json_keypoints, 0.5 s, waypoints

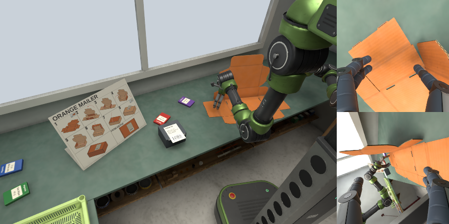R 536 -229 980, 5 91 -42, -24 -40 -89, 126, tips 0 -75 146, 12 74 147, -12 74 146. L 516 209 844, 4 8 -100, 78 -63 -2, 92, tips 0 55 146, 12 -54 147, -12 -53 147. Base. Camera -415 686 1685, 72 -11 -68, -15 -99 0
{"right": {"points": [530.1, -338.1, 1030.5, 553.3, -200.3, 1044.8, 518.9, -258.6, 915.3], "thumb": [0.0, -75.4, 145.8], "index": [11.5, 73.8, 147.0], "middle": [-11.5, 74.0, 146.3]}, "left": {"points": [511.8, 199.9, 963.5, 559.7, 174.6, 842.7, 472.7, 244.4, 845.1], "thumb": [0.0, 54.9, 145.6], "index": [11.5, -54.2, 146.7], "middle": [-11.5, -53.3, 147.0]}, "base": [0.0, 0.0, 0.000]}

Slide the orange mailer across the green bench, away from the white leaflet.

{"right": {"points": [529.7, -339.0, 1030.5, 552.7, -201.3, 1044.4, 518.5, -259.5, 915.5], "thumb": [0.0, -74.5, 146.0], "index": [11.5, 73.1, 147.2], "middle": [-11.5, 73.9, 146.4]}, "left": {"points": [511.1, 199.0, 964.1, 559.1, 173.7, 843.3, 471.8, 243.8, 845.8], "thumb": [0.0, 55.2, 145.5], "index": [11.5, -54.5, 146.6], "middle": [-11.5, -53.0, 147.0]}, "base": [0.5, -0.9, 0.000]}
